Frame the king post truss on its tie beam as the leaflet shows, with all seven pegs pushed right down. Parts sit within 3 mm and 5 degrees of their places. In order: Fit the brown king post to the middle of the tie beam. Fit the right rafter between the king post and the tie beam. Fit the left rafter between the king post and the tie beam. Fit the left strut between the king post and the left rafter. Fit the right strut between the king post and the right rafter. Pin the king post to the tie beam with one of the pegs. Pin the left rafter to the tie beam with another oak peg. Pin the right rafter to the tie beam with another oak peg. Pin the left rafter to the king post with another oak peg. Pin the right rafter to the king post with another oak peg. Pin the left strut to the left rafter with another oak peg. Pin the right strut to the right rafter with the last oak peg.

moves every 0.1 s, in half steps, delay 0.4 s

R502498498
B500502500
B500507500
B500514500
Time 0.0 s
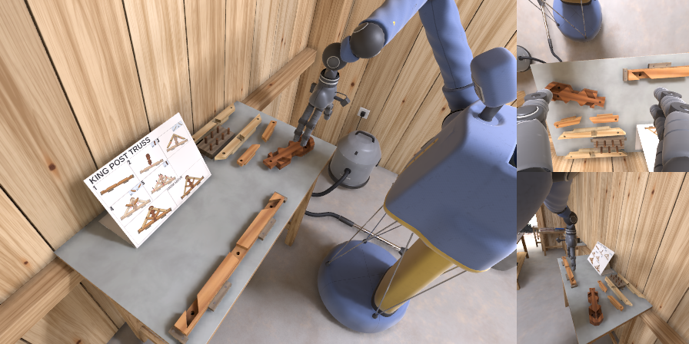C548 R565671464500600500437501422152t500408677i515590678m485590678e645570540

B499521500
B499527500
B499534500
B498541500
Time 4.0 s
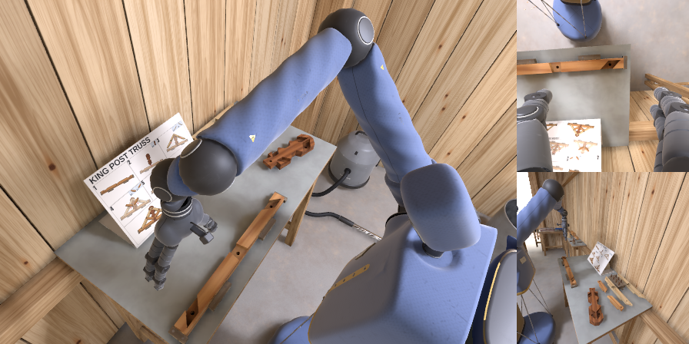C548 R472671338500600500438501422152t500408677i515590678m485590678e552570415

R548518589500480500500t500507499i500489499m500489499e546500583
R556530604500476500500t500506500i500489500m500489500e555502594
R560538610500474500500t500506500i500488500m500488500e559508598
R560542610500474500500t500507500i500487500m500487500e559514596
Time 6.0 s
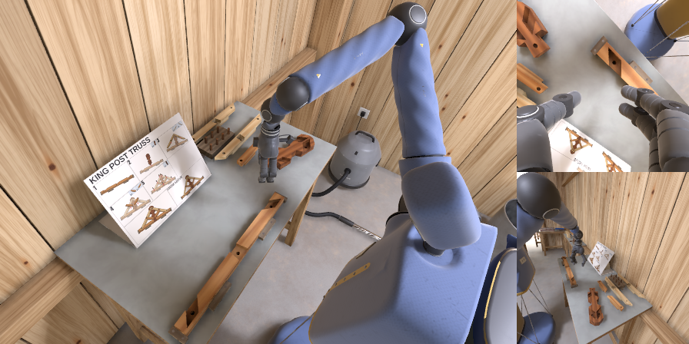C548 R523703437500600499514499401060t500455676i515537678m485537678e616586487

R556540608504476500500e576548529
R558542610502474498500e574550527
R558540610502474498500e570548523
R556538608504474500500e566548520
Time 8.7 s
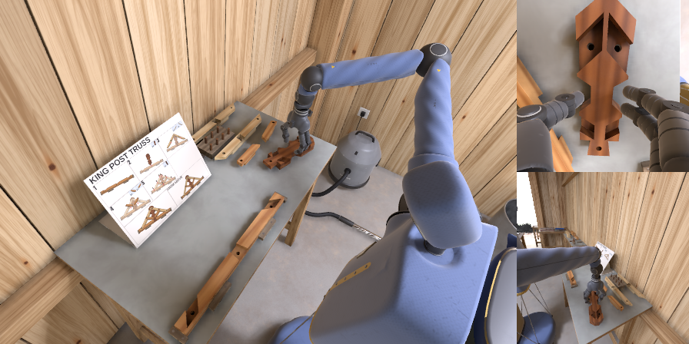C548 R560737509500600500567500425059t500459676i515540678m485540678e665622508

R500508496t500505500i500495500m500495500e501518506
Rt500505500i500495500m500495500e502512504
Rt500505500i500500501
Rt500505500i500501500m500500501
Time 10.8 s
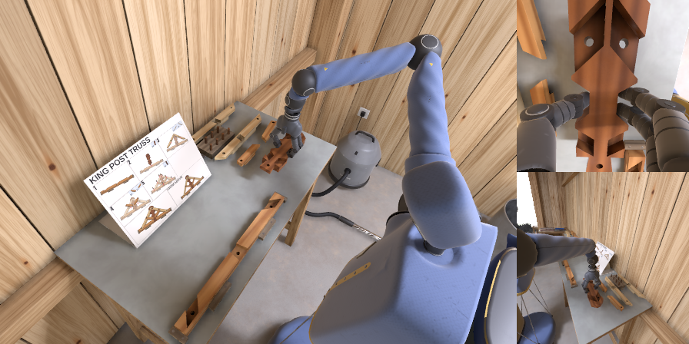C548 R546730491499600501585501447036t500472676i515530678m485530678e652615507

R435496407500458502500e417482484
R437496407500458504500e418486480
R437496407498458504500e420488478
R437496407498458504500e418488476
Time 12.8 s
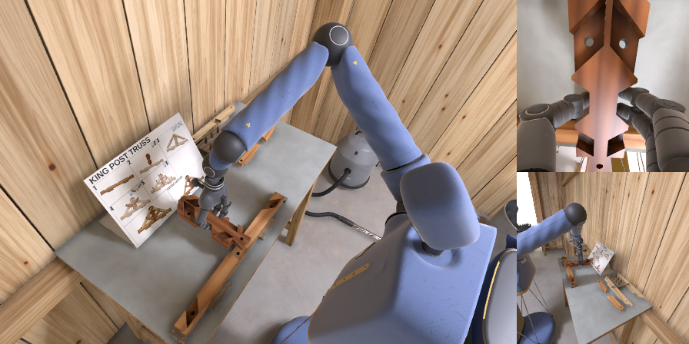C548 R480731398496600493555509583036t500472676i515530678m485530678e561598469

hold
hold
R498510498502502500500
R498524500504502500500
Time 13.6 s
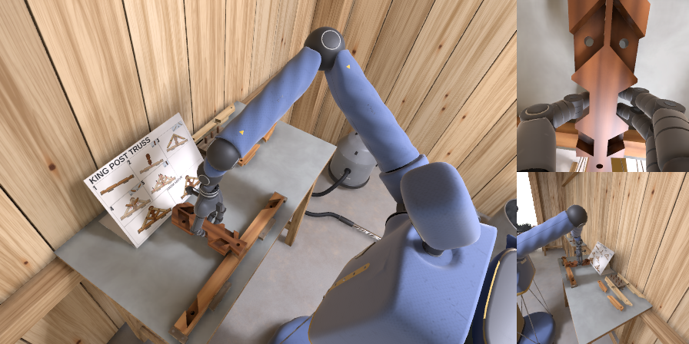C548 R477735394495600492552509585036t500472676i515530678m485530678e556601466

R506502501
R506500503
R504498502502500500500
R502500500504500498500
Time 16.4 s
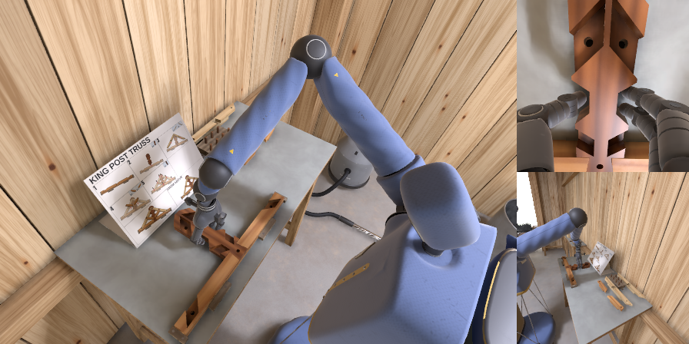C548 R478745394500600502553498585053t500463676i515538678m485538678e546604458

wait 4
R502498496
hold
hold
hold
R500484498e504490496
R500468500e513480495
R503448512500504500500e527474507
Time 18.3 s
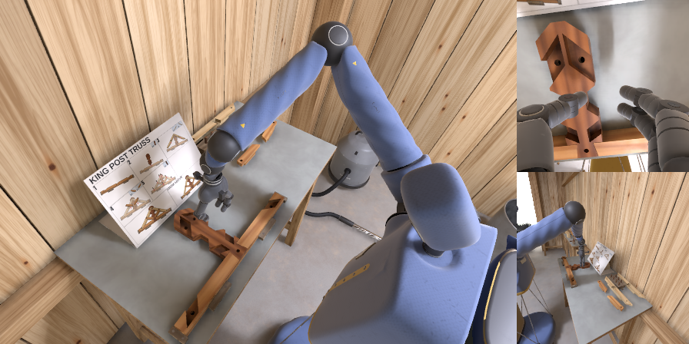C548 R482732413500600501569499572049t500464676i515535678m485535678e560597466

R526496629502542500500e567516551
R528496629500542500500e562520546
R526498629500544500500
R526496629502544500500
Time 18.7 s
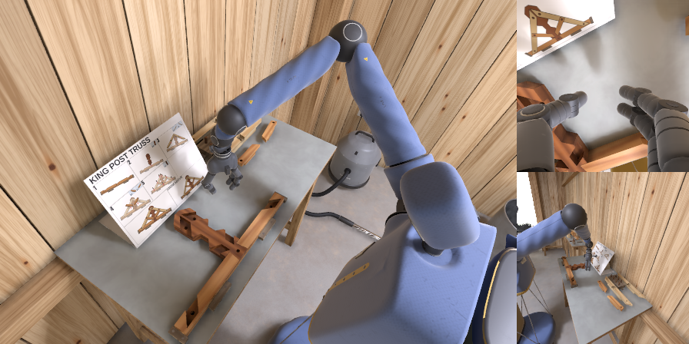C548 R487732441501600501589499546048t500464677i515534678m485535678e576600481

R528496629502542500500
R526496625502542500500e543520528
R526496625502542500500e536518524
R526494625502542500500e530524523
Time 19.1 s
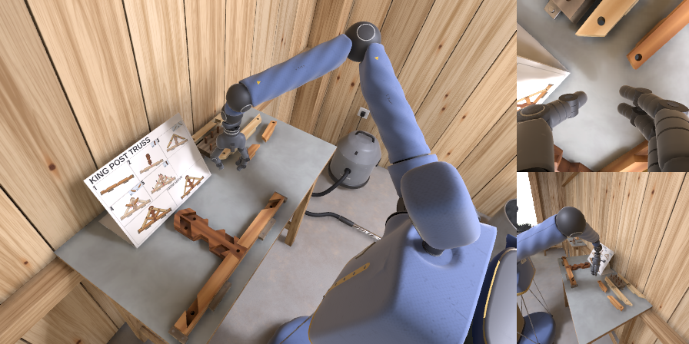C548 R492731466501600499598500520049t500464677i515535678m485535678e590604491

R526496627502544500500e528528523
R523498617502540500500e516526518
R522500605504536500500e509524515
R518502584504528500500e503522512
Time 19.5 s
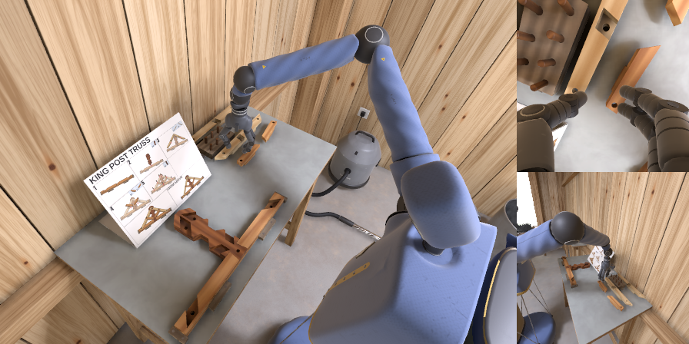C548 R498731498500600499599500484049t500464677i515535678m485535678e601608498

R514506564502522500500
R508508541502512500500
R504512520
R501506506
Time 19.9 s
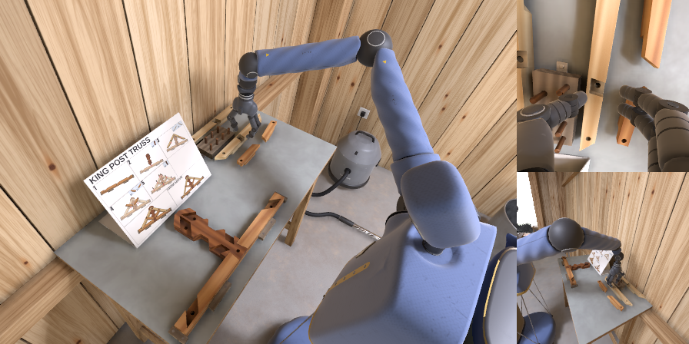C548 R503732523500600499590500456049t500464677i515535678m485535678e607613502

hold
R500496496
hold
R500500498
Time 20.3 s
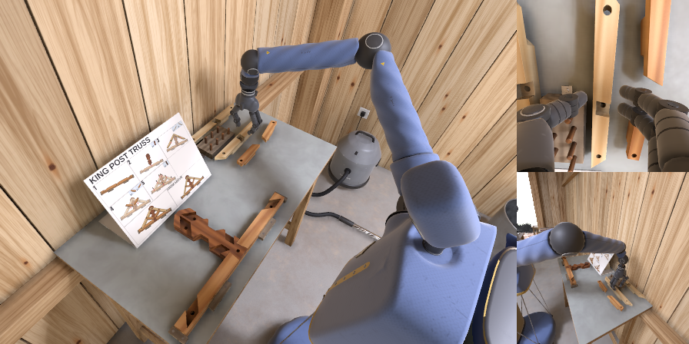C548 R505734531500600499586500450049t500464677i515535678m485535678e607616504

R498508496
R498520496e493532511
R498532496e494548520
R500540498t500505500i500495500m500496500e494546518
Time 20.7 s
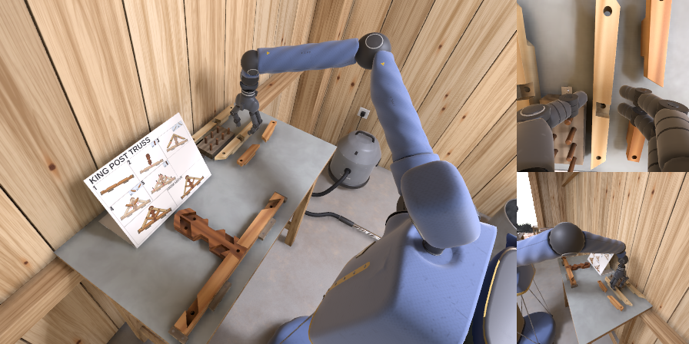C548 R505734531500600500586500450049t500464677i515535678m485535678e607617504

R502534498
R500520496t500505500i500495500m500495500
R500506496t500505500i500495500m500496500
Rt500505500i500495500m500496500
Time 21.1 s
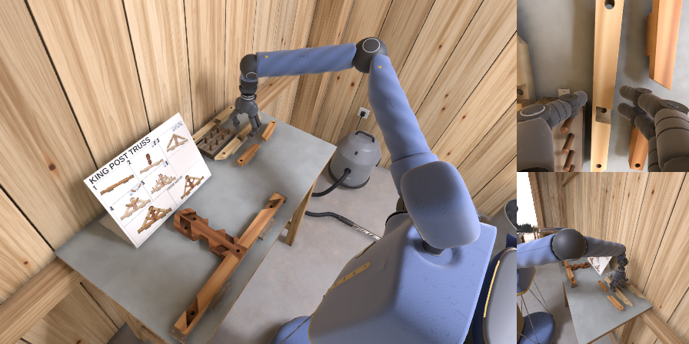C548 R504740531500600500586500450049t500464677i515535678m485535678e607622506

Rt500505500i500495500m500496500
Rt500501500i500499500m500496500
Rm500496500
Rt500512496i500490497m500493498
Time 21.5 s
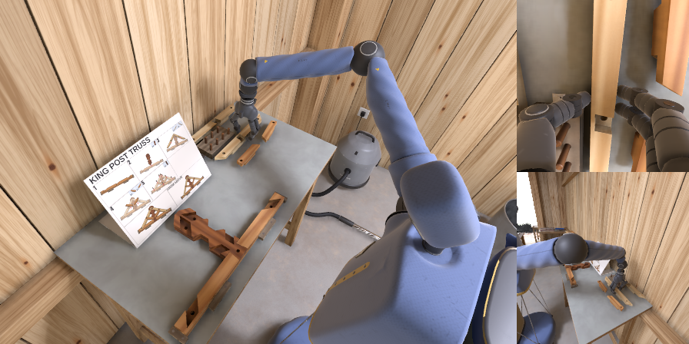C548 R504745531500600500586500450036t500470677i515529678m485530678e607625507

R500496496t500524491i500481494m500484495
R500488496t500533485i500474490m500477491
R500476496
R500456496i500474490m500476491
R501440490500502500500
R503434464500508500500
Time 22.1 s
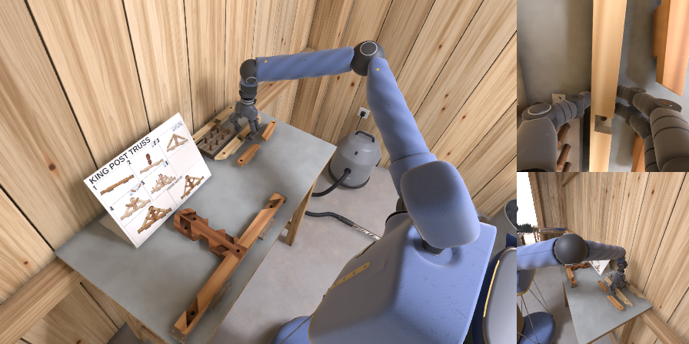C548 R504745531500600500586500450031t500473676i515526678m485527678e607625507

R509442431502512500500
R511462407502518502500e526484499
R514480393502522502500e524492502
R513492391500522502500e518500504
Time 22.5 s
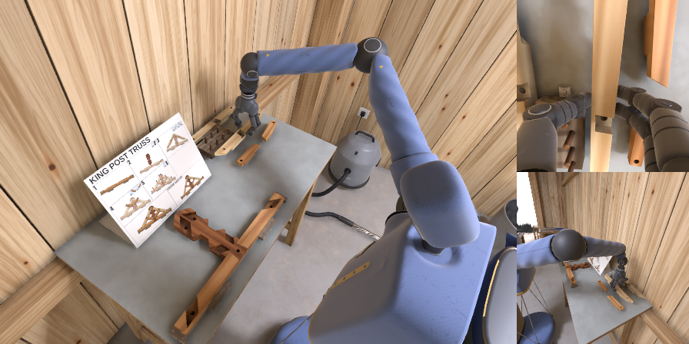C548 R505736530500600500586500449029t500475676i515526678m485527678e608622506

R511498389500522502500e510502503
R511498389500522502500e504504502
R509496388500524502500e496500500
R505498388500524502500e486498497
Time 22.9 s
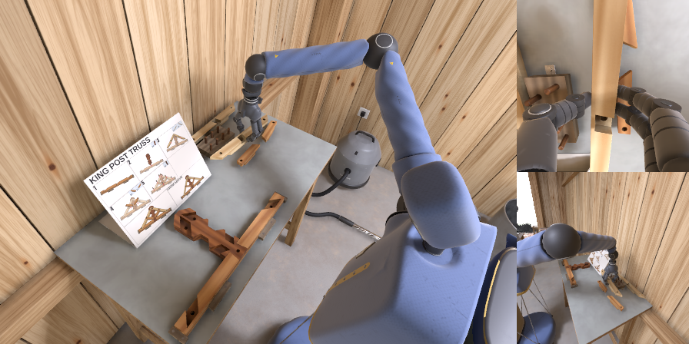C548 R507729510498600503578503437029t500475676i515526678m485527678e614617506

R501496388500522502500e476498494
R499498387500522502500e467496491
R497498389500522502500e459494488
R495498387500522502500e449494483
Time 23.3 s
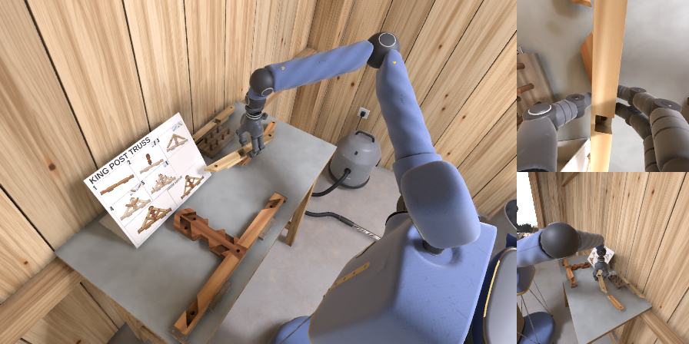C548 R509729487496600505566506425029t500475676i515526678m485527678e615616505

R491498389502522502500e443472468
R487498388502522502500e434456455
R485496390500522502500e432464455
R484498392500522502500e429482461
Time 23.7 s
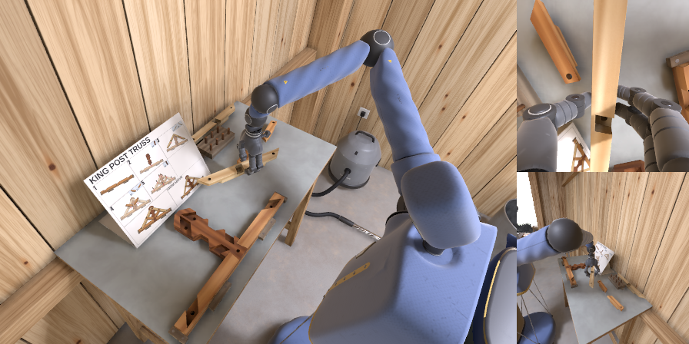C548 R509729464495600507552508415029t500475676i515526678m485527678e608613503

R488502400500520502500e431494463
R488504418500516500500
R490506435500512500500
R494510455500508500500
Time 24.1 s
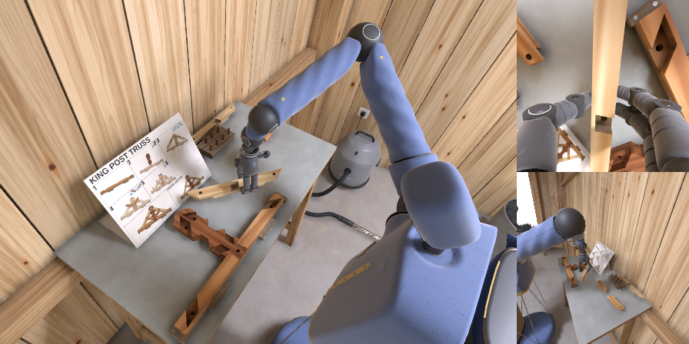C548 R506729440495599510537511408029t500475676i515526678m485527678e593605493

R499512474
R501506488
hold
R500496496
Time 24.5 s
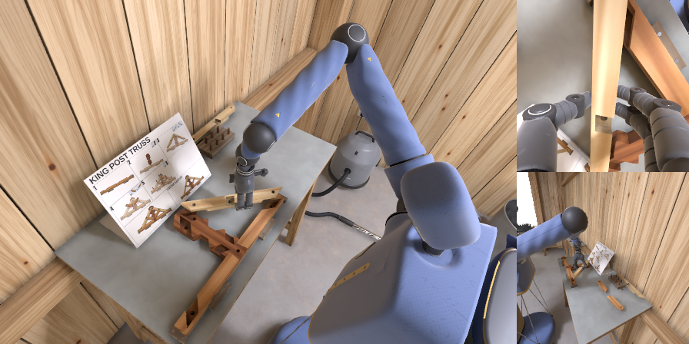C548 R504731424496599511526512404029t500475676i515526678m485527678e579604485

hold
hold
hold
R502510500498500502500
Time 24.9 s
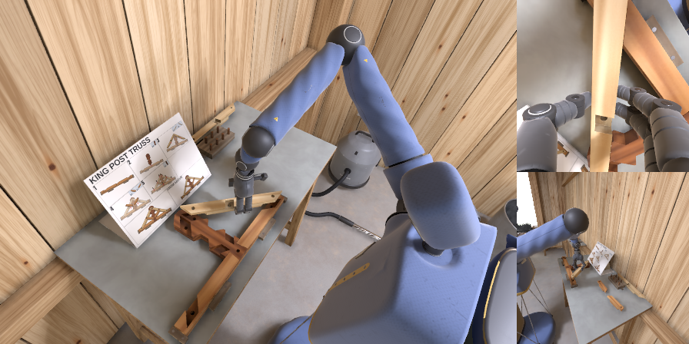C548 R504733423496599511525512404029t500475676i515526678m485527678e576605484

R502524500496500500500
R502530500496500500500
R498526496t500530487
R501518494
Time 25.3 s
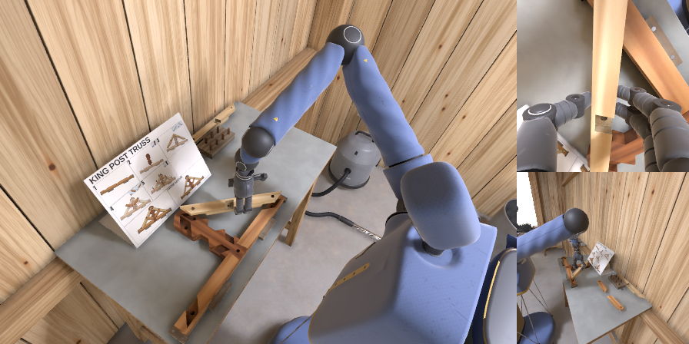C548 R504733422496599511525511404029t500475676i515526678m485527678e576605484

R503508492
R503502490
R503500490
R501498492498500500500e500500498
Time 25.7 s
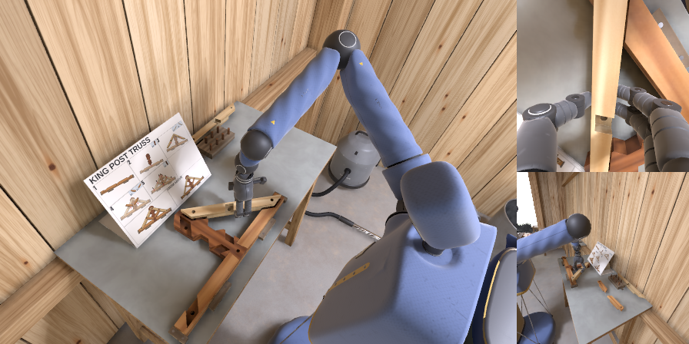C548 R504740423496600508525509404029t500475676i515526678m485527678e575610487

R501500494496500500500
R500504496492500499500
R502506500488500497500
R502508502488500497500
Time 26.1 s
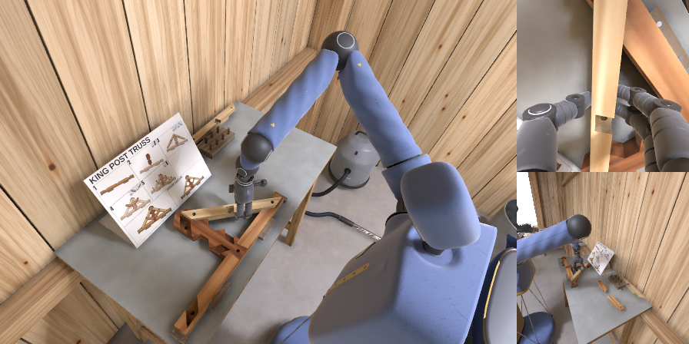C548 R504741421496600508525509404029t500474676i515526678m485526678e574611487

R500510502490500497500
R500510502
R500508500
hold
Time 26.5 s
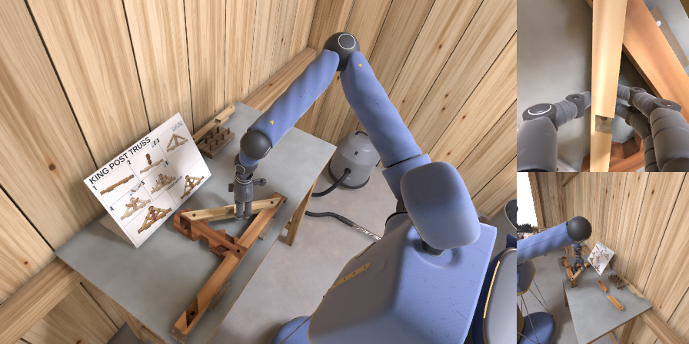C548 R504742421498600502526502403029t500474676i515526678m485526678e576613489

hold
R500498498
hold
Rt500523491i500480493m500481493
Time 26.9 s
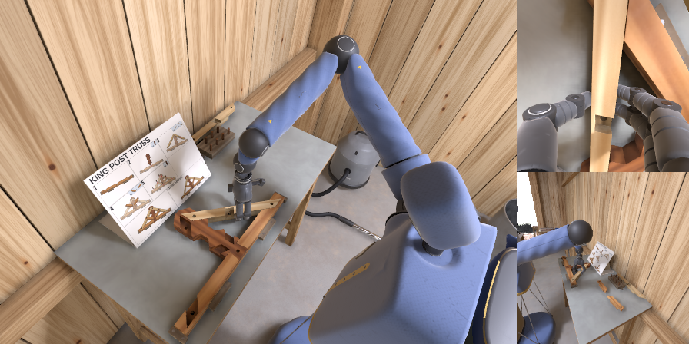C548 R504745422499600499526499403029t500474676i515526678m485526678e577616492

Rt500508497i500493498m500493498
Rt500499500i500501500m500501500
Rt500498500i500502500m500502500
Rt500497500i500503500m500503500
Rt500496500i500503500m500503500
Rt500494500i500504500m500504500
Ri500503500m500503500
Ri500501500m500501500
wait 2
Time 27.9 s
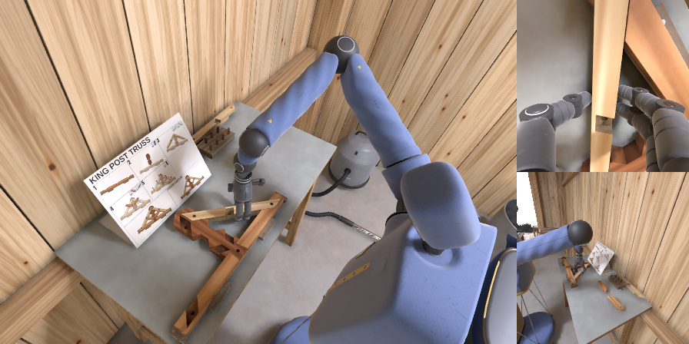C548 R504745422499600499526499403038t500470676i515531678m485531678e577617492

hold
R500486498
R500468498
R499446506
R498434522t500495500i500505500m500505500e538466502
R495440556t500487500i500513500m500513500e551474511
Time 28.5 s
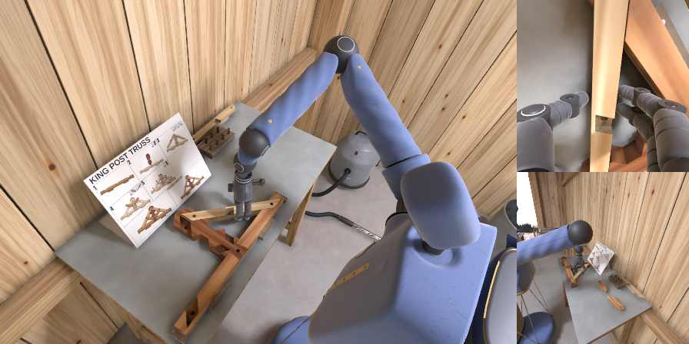C548 R504745422499600499526499403044t500466676i515533678m485533678e577617492

R491454590t500479500i500521500m500521500e560488522
R491474610498500498500t500475500i500526500m500526500e560502528
R491488614t500473500i500528500m500527500e550508525
R489496609t500473500i500527499m500527499e540512522
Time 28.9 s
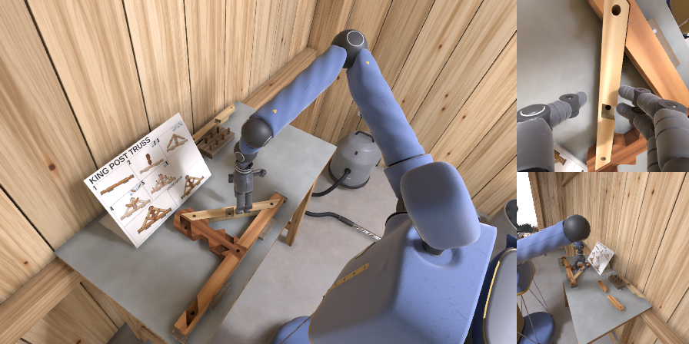C548 R504734426498600499526499403048t500464676i515535678m485535678e582611492

R490496607t500472500i500527500m500527500e532512517
R490496604t500478500i500522500m500522500e529510515
R492496602t500488500e523512514
R492496602502502500500e517510512
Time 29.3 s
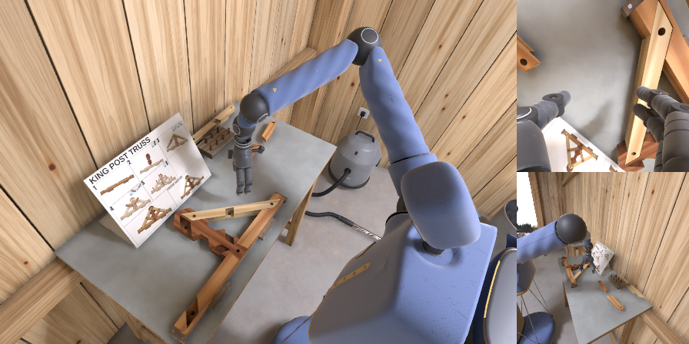C548 R502729450500600497526497403108t500434677i515565679m485564679e595610497

R490496600500502500500t500499500m500501500e511510509
R491498596
R491496592
R491496590
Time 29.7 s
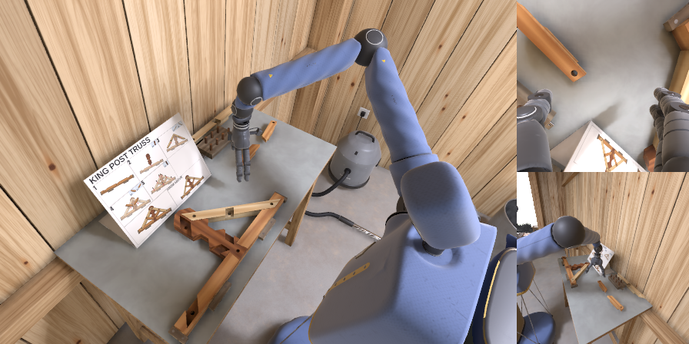C548 R500729473500600497526497403152t500409677i515591678m485590678e601612500

R492496588
R494496586502500498500e484506498
R494496584e480504496
R492494580e480508496
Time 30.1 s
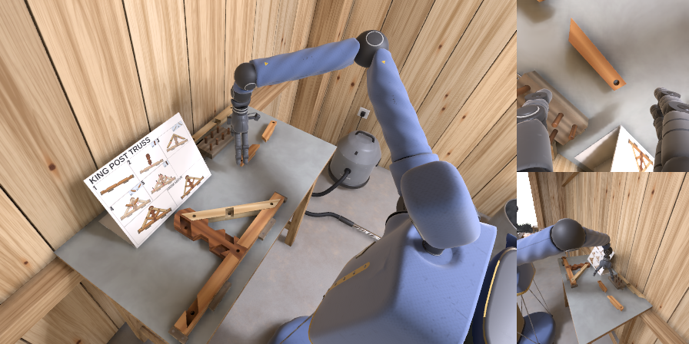C548 R498729494500600495525496403152t500408677i515591679m485591678e604614502

R492494578e478512498
R492496578502500500500e474512497
R493496574
R493498572
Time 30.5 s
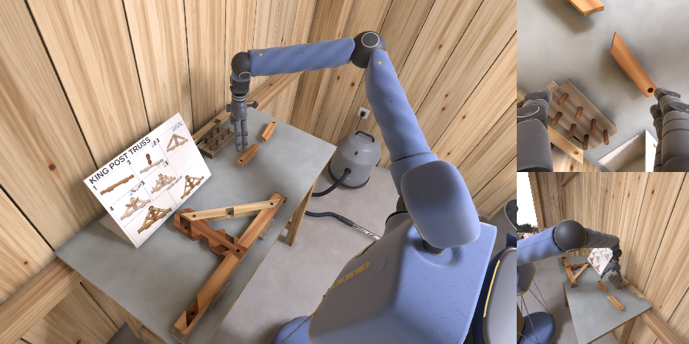C548 R496728513501600495525495403152t500408677i515591679m485591678e602615501

R494496566
R496496562
R497496554
R496498546
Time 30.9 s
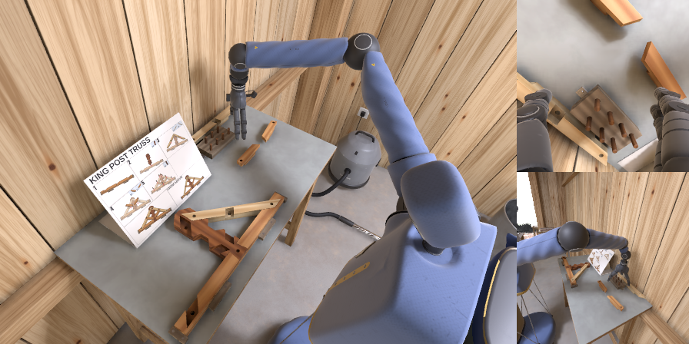C548 R494728529501600495525495403152t500408677i515591679m485591678e597616501

R496500540500500500500
R497500534
R497500530
R500500522
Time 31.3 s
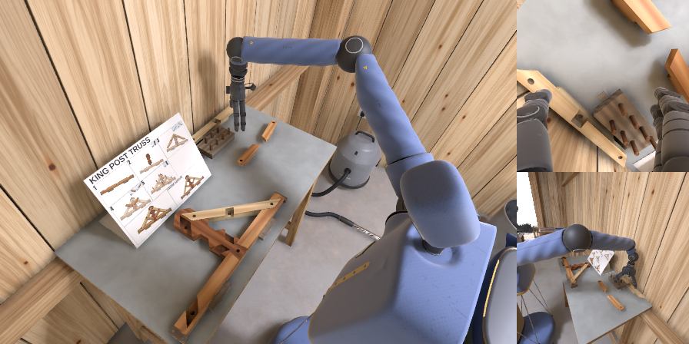C548 R493728543501600495525495403152t500408677i515591679m485591678e591619500

R500502518
R499502512
R499502510
R499502506
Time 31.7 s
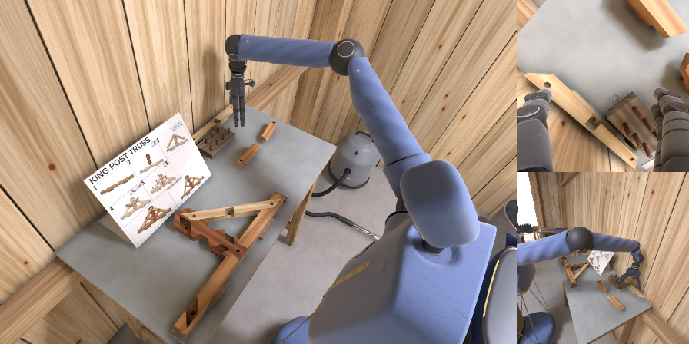C548 R492729551501600494526494404152t500408677i515591679m485591678e586622499

R500504502
hold
R502500496
R502498496
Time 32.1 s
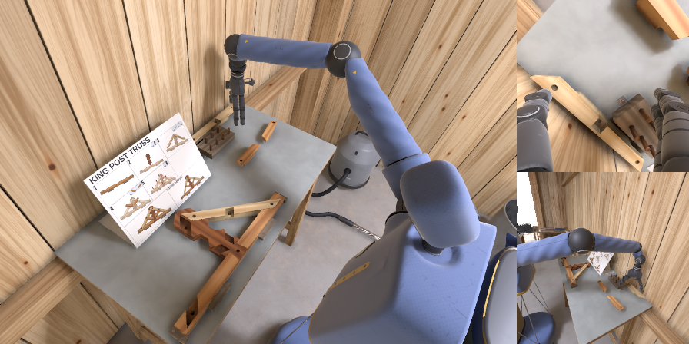C548 R492730555501600495525495403152t500408677i515591679m485591678e583624498

hold
hold
R498506498
R498516498500500498500
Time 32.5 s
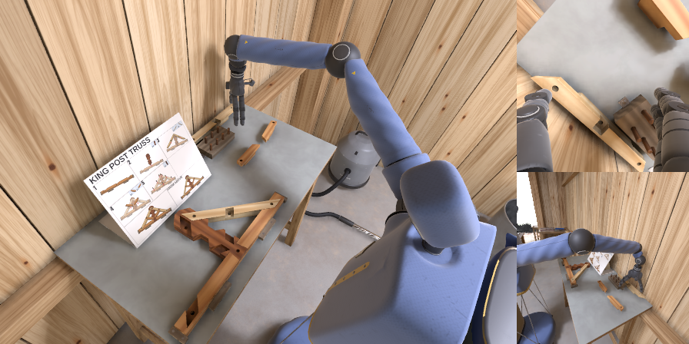C548 R492731556501600495525495403152t500408677i515591679m485591678e583624498

R500526496
R500528496
R502522498
R502514496
R506506497
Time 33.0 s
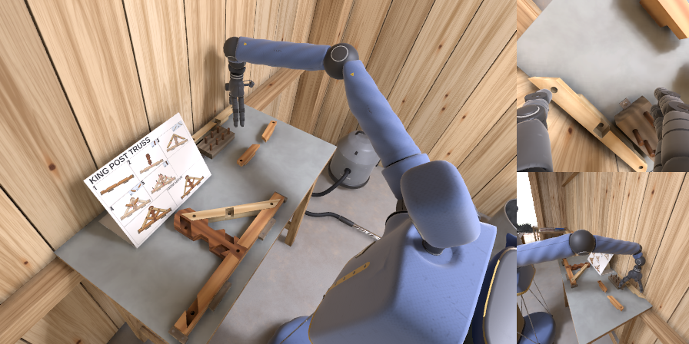C548 R491734556502600495525494403152t500408677i515591679m485591678e582626498

R514502497i500500499
R526500503t500501500e512504505
R538500506e519500508
R544500506
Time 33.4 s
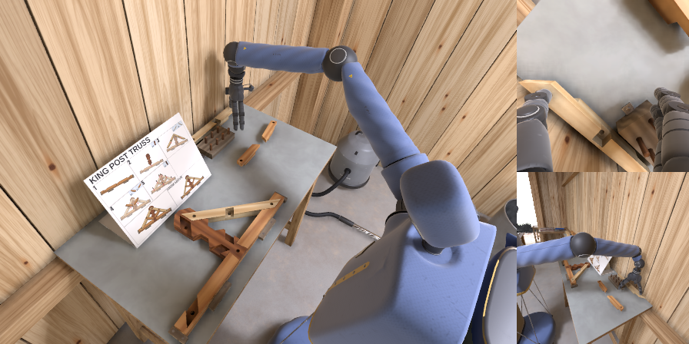C548 R492739556502600495525495403152t500407676i515591679m485591678e582629500

R546498504t500502501
R548498507
R548500507
R548500507t500502501
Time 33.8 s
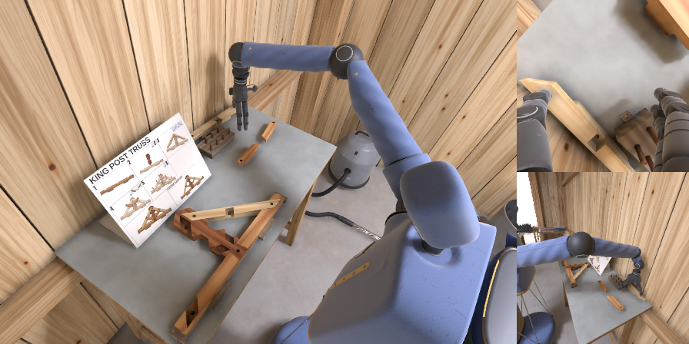C548 R497739557501600496526496404152t500407676i515591678m485591678e587627501

R546500504
R546498504t500502501
R544498504t500503501
R536498503
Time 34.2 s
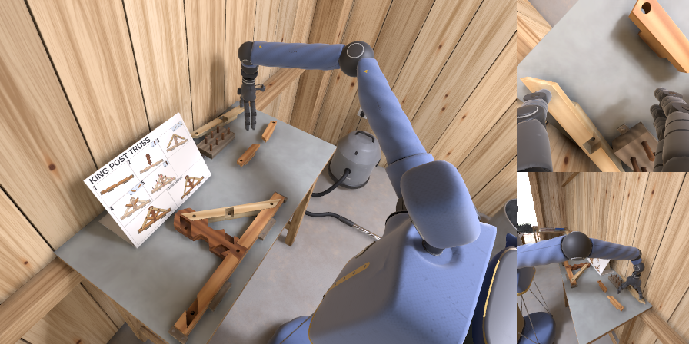C548 R505739559501600496526496404152t500407676i515591678m485591678e596625504

R524500502
R514500501
R506500499
Rt500501500
